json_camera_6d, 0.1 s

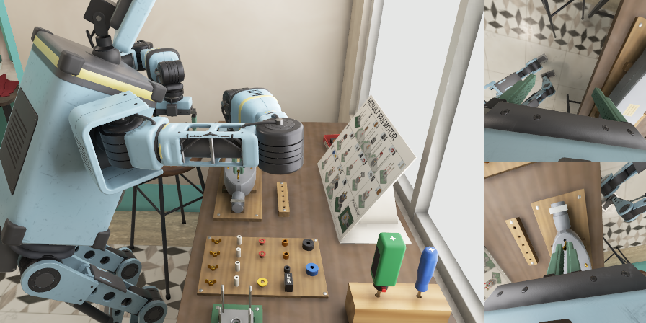R -11 21 1191, 0 88 48, -100 -2 3, 8. L -221 -98 1369, 1 87 50, 100 2 -5, 110. Base. Camera 716, 0 -87 -49
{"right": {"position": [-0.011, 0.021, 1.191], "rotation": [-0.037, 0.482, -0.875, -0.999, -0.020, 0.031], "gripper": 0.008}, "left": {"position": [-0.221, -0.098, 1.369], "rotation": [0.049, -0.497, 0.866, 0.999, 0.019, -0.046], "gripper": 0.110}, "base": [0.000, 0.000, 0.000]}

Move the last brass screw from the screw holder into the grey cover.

{"right": {"position": [-0.010, 0.025, 1.193], "rotation": [-0.037, 0.483, -0.875, -0.999, -0.021, 0.031], "gripper": 0.000}, "left": {"position": [-0.222, -0.098, 1.369], "rotation": [0.049, -0.497, 0.866, 0.999, 0.019, -0.045], "gripper": 0.110}, "base": [0.000, 0.000, 0.000]}
